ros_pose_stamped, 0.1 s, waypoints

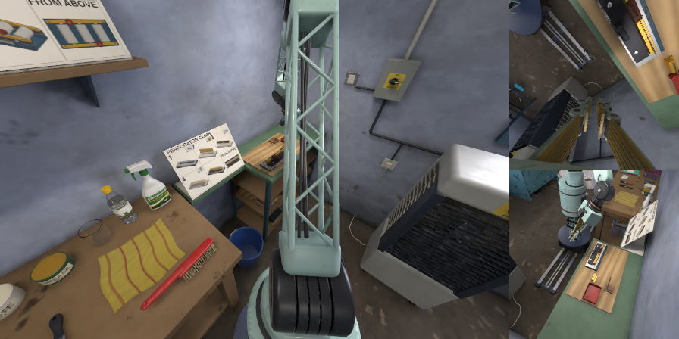R 391 -730 1043, -39 -33 -86, 68 -73 -2, 14. Base. Camera 36 147 1600, 50 -57 -65, -75 -66 0
pose: {position: {x: 0.3909, y: -0.7297, z: 1.0428}, orientation: {x: 0.895, y: 0.358, z: -0.251, w: 0.087}}
gripper: {position: 0.0143}
base: {forward: 0.0000, left: 0.0000, turn_left: 0.000}

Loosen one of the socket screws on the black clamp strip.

pose: {position: {x: 0.4450, y: -0.7384, z: 1.0176}, orientation: {x: 0.982, y: 0.088, z: -0.142, w: 0.089}}
base: {forward: 0.0000, left: -0.0005, turn_left: 0.000}
